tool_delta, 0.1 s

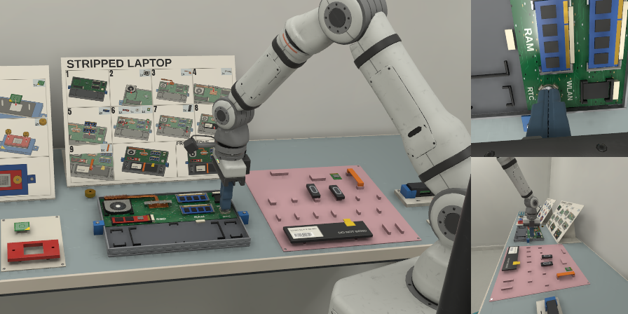R 52 888 1508, 0 100 -1, -26 1 97, 0. Base. Camera 923, 4 46 89, 100 -8 0

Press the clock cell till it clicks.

R473511469500500515530 B500500500
